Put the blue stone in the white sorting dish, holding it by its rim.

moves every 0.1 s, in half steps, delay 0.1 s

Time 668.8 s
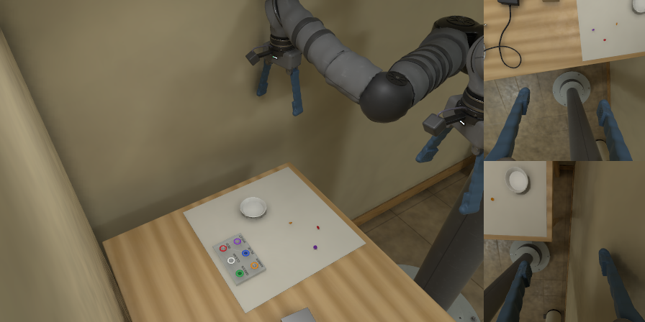C541 R525645478500600500433500574124e569597409 L594626378500600500480500598124e660556326

hold
Re504480497
Re511446497
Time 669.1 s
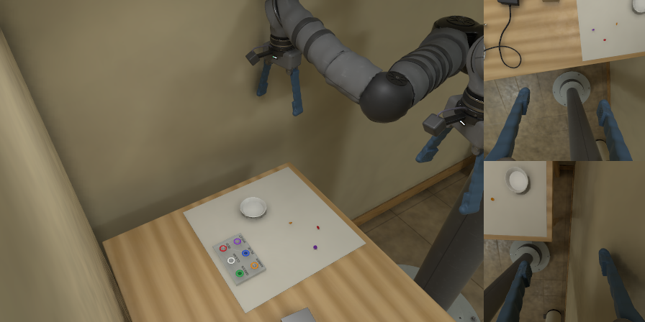C541 R525645478500600500433500574124e569596409 L594626378500600500480500598124e660556326

Re517414497
Re521398502
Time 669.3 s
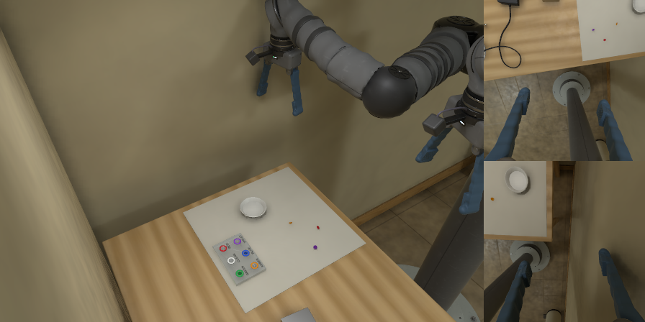C541 R526645478500600500433500574124e570594409 L594626378500600500480500598124e660556326

Re523392507
Re524390515
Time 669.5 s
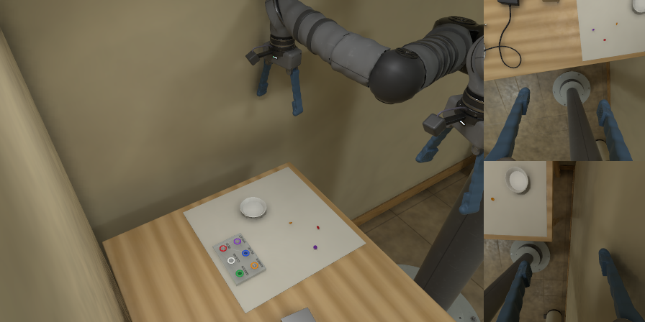C541 R526645478500600500433500574124e571585409 L594626378500600500480500598124e660556326

Re524388523
Re526388533
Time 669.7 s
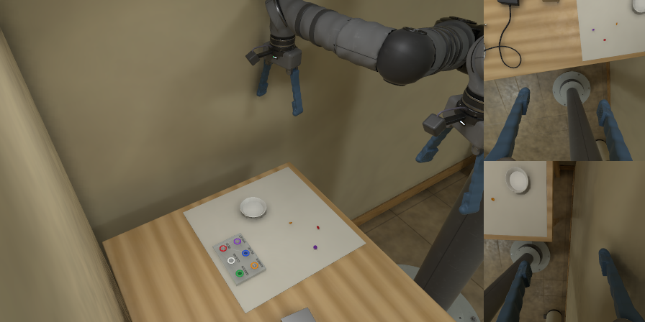C541 R525645478500600500433500574124e574571411 L594626378500600500480500598124e660556326

Re524388541
Re524392550
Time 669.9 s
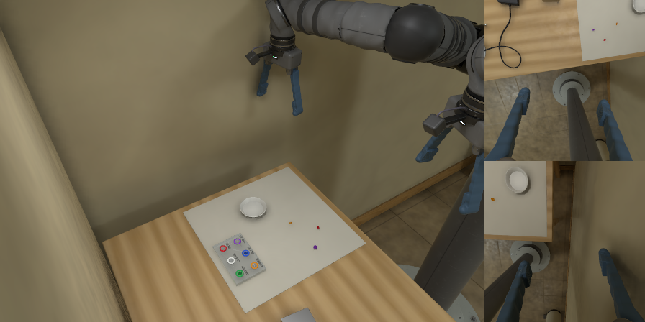C541 R525645478500600500433500574124e575567412 L594626378500600500480500598124e660556326

Re524396559
Re522400567
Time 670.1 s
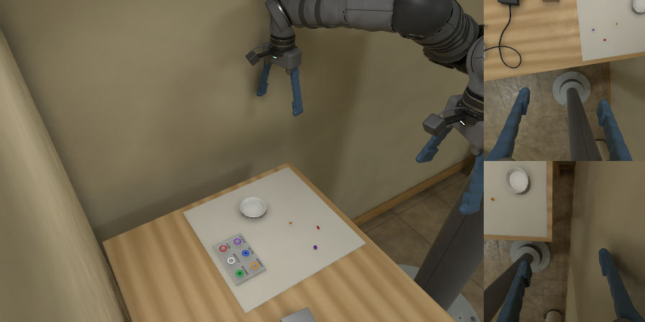C541 R526645478500600500433500574124e578553419 L594626378500600500480500598124e660556326

R500500496500500500460e521410569
R493506474500502500460e519448537 L505500494
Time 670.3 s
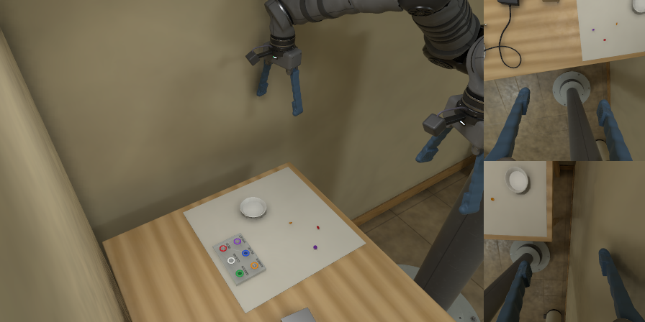C541 R525645478500600500433500574124e580545425 L594626378500600500480500598124e660556326

R487512446500504500460e516490495 L510500489
R478520412500506500500e518526455 L515500483
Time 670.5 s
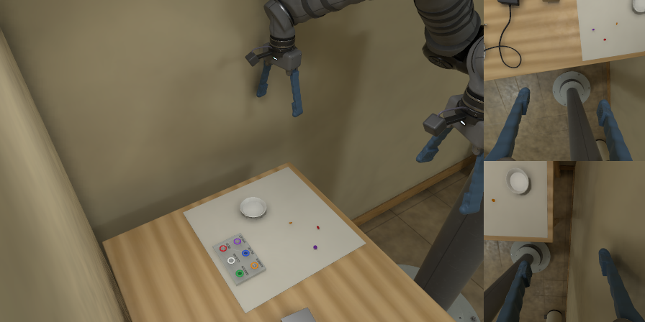C541 R525645476500600500434500575119e580542427 L595626378500600500480500598124e660556326

R472526387500506500460e521544437 L516500481
R468530374500508500460e523552433 L516500481
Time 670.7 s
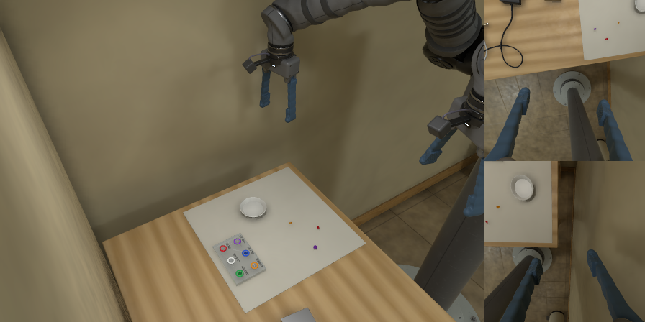C541 R522647466500600500435500576084e583546421 L596626376500600500480500598124e662556324

R469534367500508500460e522556435 L515500483
R468536369500508500460e519556440 L514500482
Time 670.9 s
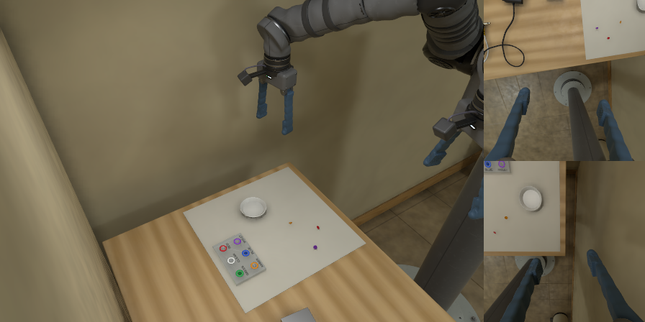C541 R519650455500600501437500578071e584550415 L598626374500600500480500598124e664556323

R468536369499506502460e518558446 L514500485
R468536369499506502481e516558452 L515500483
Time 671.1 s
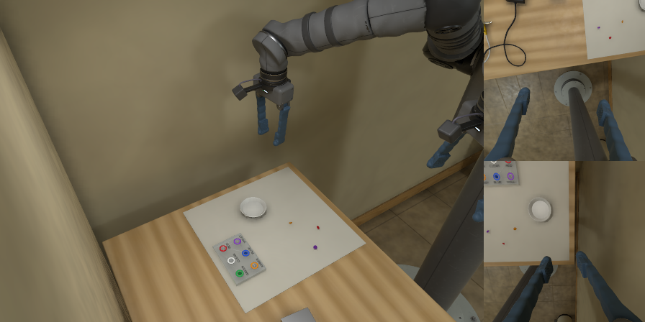C541 R517653444500600501439500579031e586555410 L599626373500600500480500598124e665556321

R468536369497506501500e511558456 L515500483
R468538369497508501500e507560463 L516500481
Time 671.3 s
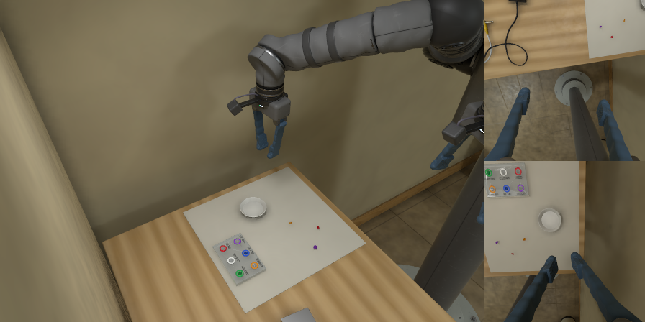C541 R514655436500600501440499580026e587558408 L600626372500600500480500598124e666556321

R467540371497508501500e503562468 L515500483
R468542369499508502500e498562472 L515500483
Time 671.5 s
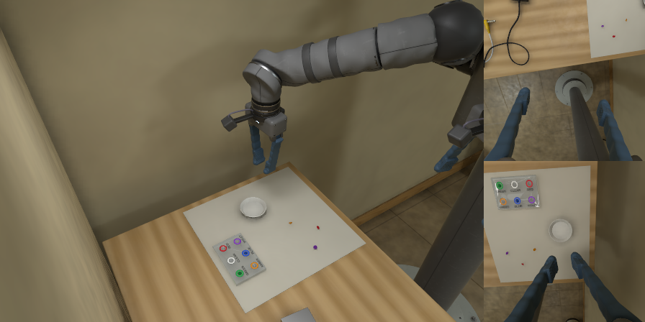C541 R511660422500600501442500582026e587566404 L602626370500600500480500598124e668556319

R467542371499506502500 L515500483
R469546372499506502500 L515500483
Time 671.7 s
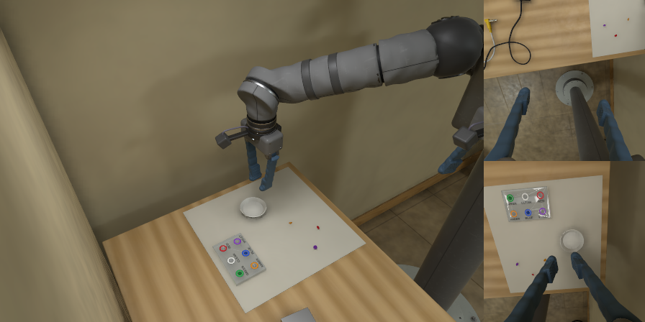C541 R508663411500600501444499583026e587571401 L603626368500600500480500598124e670556318

R468548374497506501500 L516500481
R469556376497508501500 L516500481
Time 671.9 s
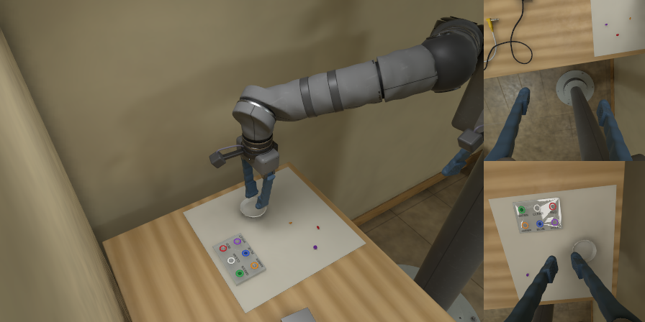C541 R506667400500600501446499584026e585578400 L604626367500600500480500598124e671556317

R470562383497508501500 L516500481
R477564409 L515500483
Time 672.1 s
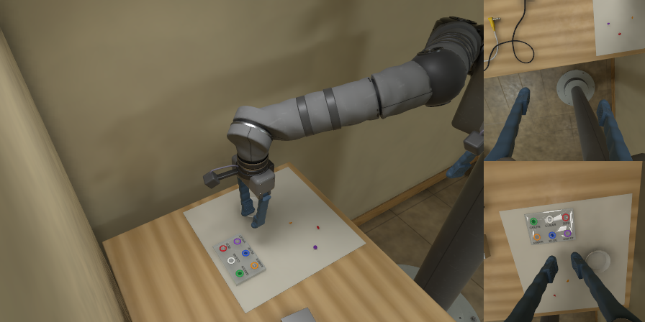C541 R503672390501600501448500585026e583585400 L606626365500600500480500598124e673556316

R483558437499506502500e473552509 L515500483
R490538468e486528506 L512500490
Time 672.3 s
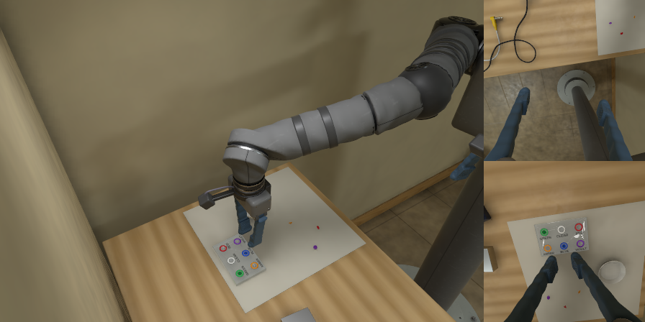C541 R502676385501600501449500586026e581588400 L606626364500600500480500598124e674556316

hold
hold
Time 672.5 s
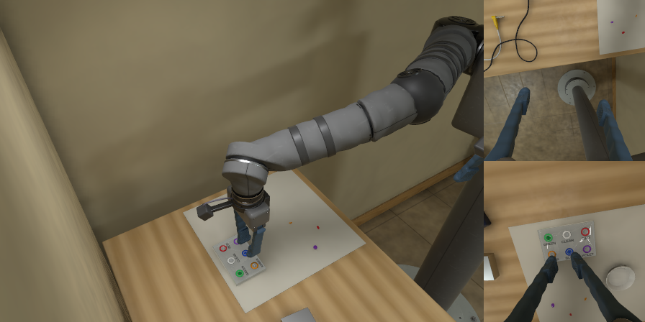C541 R501680382501600501450499587026e579592401 L608626363500600500480500598124e675556315

R497502501497500501500 L500500500
hold
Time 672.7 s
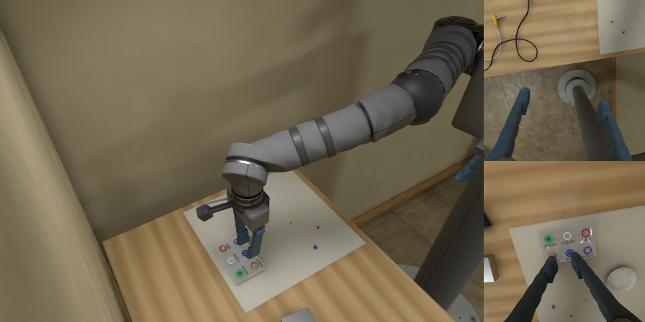C541 R501680382500600501450499587026e579592401 L608626363500600500480500598124e676556315

R500500500
hold
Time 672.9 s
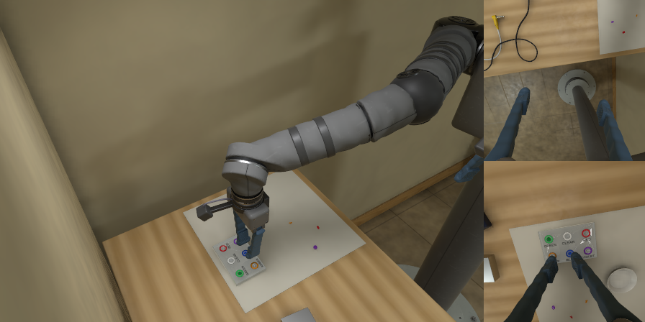C541 R501680382500600500450500587026e579592401 L608626363500600500480500598124e676556315

R501506507502500501490
R502522519
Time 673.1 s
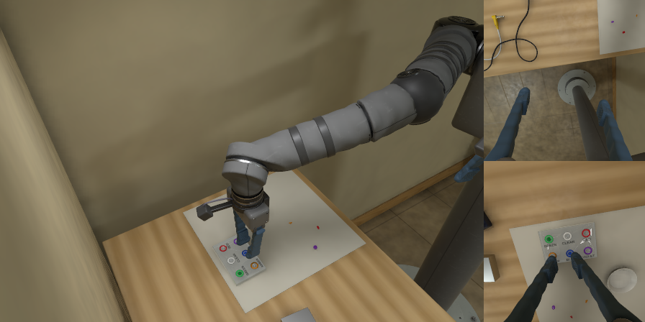C541 R501680382500600500450500587026e579592401 L608626363500600500480500598124e676556315

R503536529504500502500
R503544533504500505500
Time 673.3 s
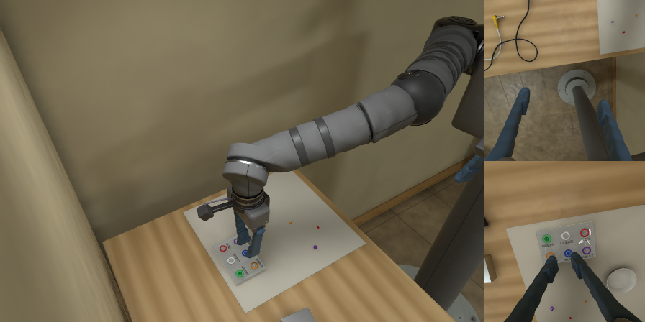C541 R501682384500600501450499587018e579592401 L608626363500600500480500598124e676556315

R504540527
R503532517
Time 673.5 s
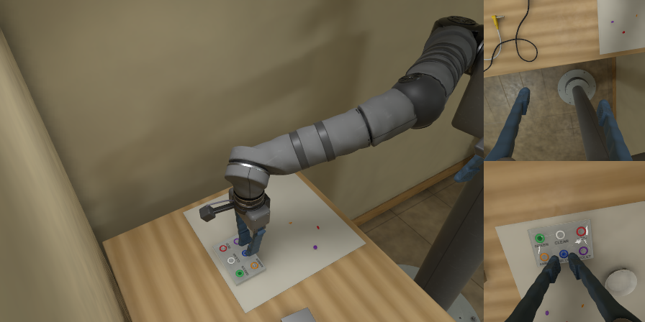C541 R502686387498600502450497587016e580595400 L608626363500600500480500598124e676556315

R501522507502500501500
hold
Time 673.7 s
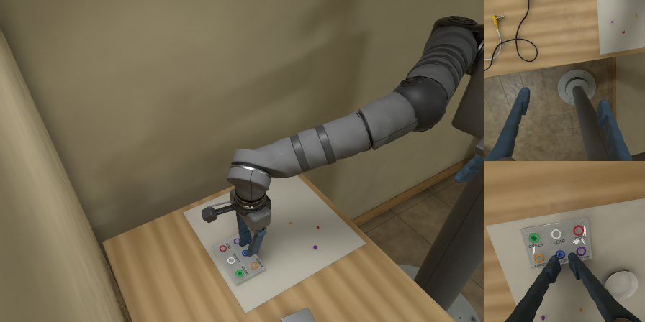C541 R502689388498600502450497587016e581596400 L608626363500600500480500598124e676556315

hold
hold
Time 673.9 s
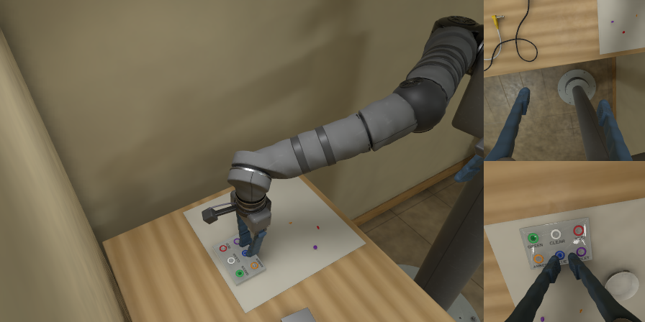C541 R502689388498600503450497587016e581596400 L608626363500600500480500598124e676556315

hold
R500502500
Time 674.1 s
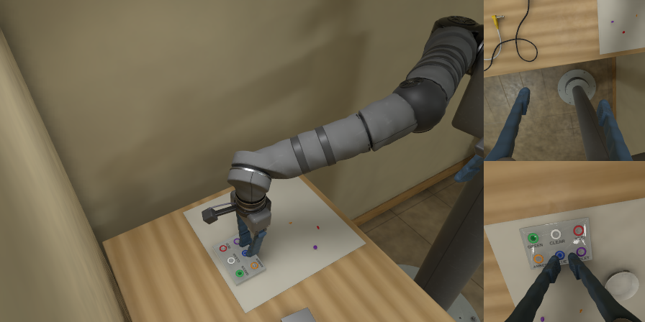C541 R502689388498600503450497587016e581596400 L608626363500600500480500598124e676556315

R496500500
R473500491
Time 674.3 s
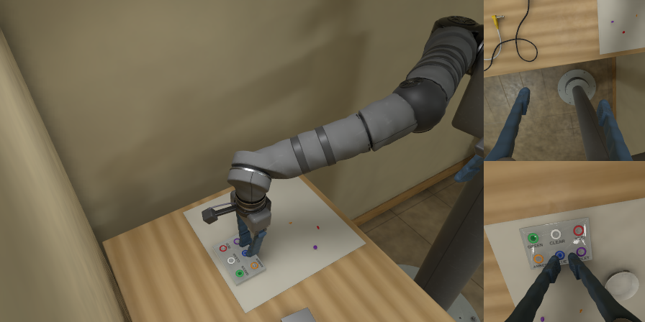C541 R502689388498600503450497587016e581596400 L608626363500600500480500598124e676556315

R452500484
R446498488
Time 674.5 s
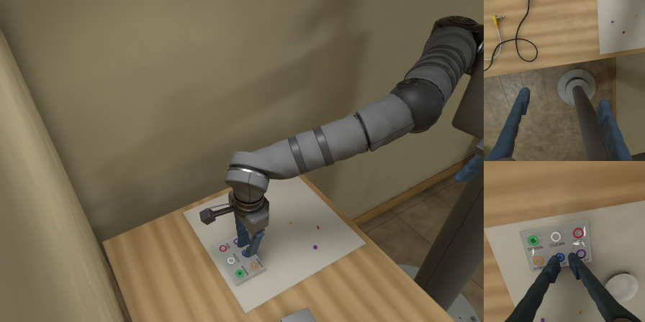C541 R500688387498600503450496587016e580596401 L608626363500600500480500598124e676556315

R454496494
R471488496496500500500
